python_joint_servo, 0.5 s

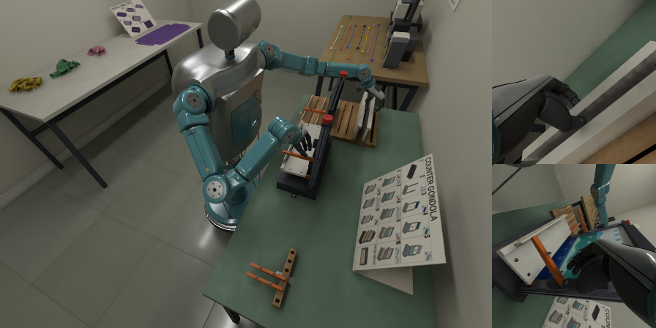R joints 55 29 -41 122 68 -79 -42, 452 -42 974, 43 14 -89, -19 98 6, 19, tips 15 30 125, 24 64 126, 6 64 125. L joints 51 54 -25 51 63 -53 -11, 582 594 836, 0 0 -100, -98 -17 0, 24, tips 15 -27 124, 23 -67 125, 6 -67 125. Torso joints 269. Base. Camera 639 -672 1600, -41 53 -74, 82 56 -5
right.servo_j([0.956, 0.509, -0.707, 2.121, 1.191, -1.380, -0.730])
right.gripper.move(0.019)
right.move_thumb(0.015, 0.030, 0.125)
right.move_index(0.024, 0.064, 0.126)
right.move_middle(0.006, 0.064, 0.125)
left.servo_j([0.890, 0.951, -0.438, 0.893, 1.091, -0.930, -0.187])
left.gripper.move(0.024)
left.move_thumb(0.015, -0.027, 0.124)
left.move_index(0.023, -0.067, 0.125)
left.move_middle(0.006, -0.067, 0.125)
torso.move(0.269)
base.move(0.000, 0.000, 0.000)

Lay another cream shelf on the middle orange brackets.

right.move_middle(0.006, 0.063, 0.125)
left.servo_j([0.890, 0.952, -0.438, 0.894, 1.091, -0.930, -0.187])
left.gripper.move(0.017)
left.move_thumb(0.015, -0.032, 0.124)
left.move_index(0.023, -0.064, 0.125)
left.move_middle(0.006, -0.063, 0.125)
